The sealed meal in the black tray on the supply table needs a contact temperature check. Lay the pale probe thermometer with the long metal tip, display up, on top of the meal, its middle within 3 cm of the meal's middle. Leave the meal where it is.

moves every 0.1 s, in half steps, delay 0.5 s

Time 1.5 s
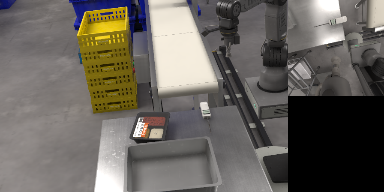C531 R567677609500600500498500600040e629638670

hold
B500505500
B500516500
B500531500
B500544500
B500553500
B500556499
B500553499
B500545500
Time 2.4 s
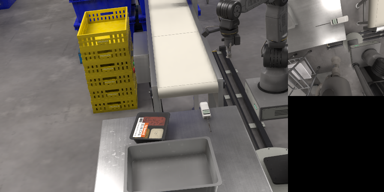C531 R567677604500600500498500600040e629638667

B500534500
B500519500
hold
hold
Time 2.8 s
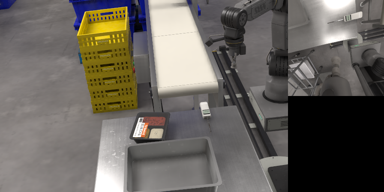C531 R567677584500600500498500600040e629638645

hold
hold
hold
hold
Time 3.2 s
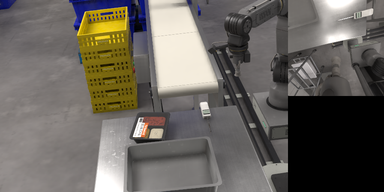C531 R567678568500600500498500600040e629638629

R489524522
R478548545
R470562561
R468570565
R465572570
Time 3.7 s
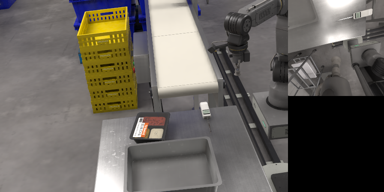C531 R567677569500600500499500600040e629638630

R464574572
R465574570
R465574570
R465574570
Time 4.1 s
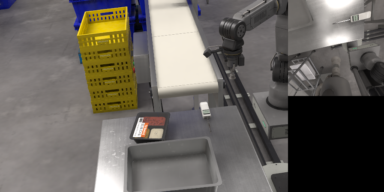C531 R563686577500600500499500600040e630637634

R465574570
R466572568
R465570565
R471558555
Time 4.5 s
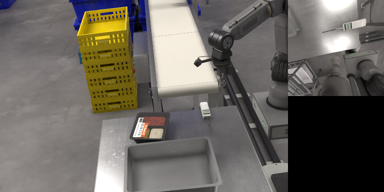C531 R556701591500600500499500600040e629637636

R480542541
R488528528
R491520518
R494512510
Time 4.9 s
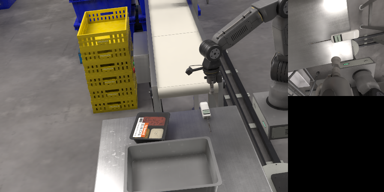C531 R548720608500600500498500600040e625638633

R496506507
hold
hold
R500500500
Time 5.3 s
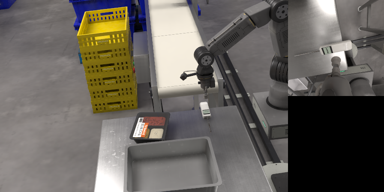C531 R543730618500600500498500600040e619639629

hold
hold
hold
hold
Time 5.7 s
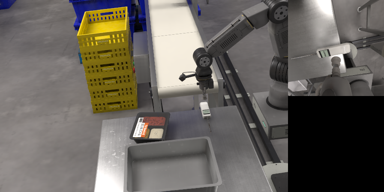C531 R542731620500600500498500600040e618640629

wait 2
R501524498500500500460
R502544497e483510474
R500544496
R500536496
R500528500
R500520500
R501514498
R501510498
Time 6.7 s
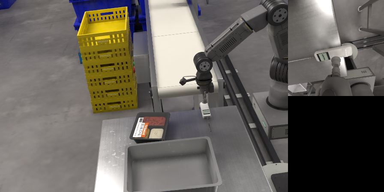C531 R542738619500600500499500600040e616641626

R501510498
hold
hold
R498482499
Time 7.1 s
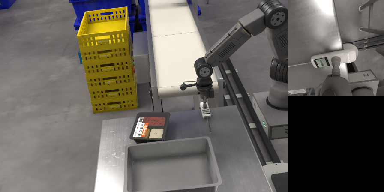C531 R542743619500600500499500600000e613643623

R495452497
R492424498
R484416495
R453430488500504500500
R423454477500506500500
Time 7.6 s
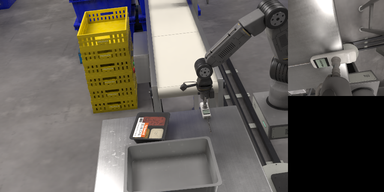C531 R542743619500600500499500600000e613643623

R404478470500508500500
R398494471500510500500
R396500470500510500500
R395502469499510502500e414568460
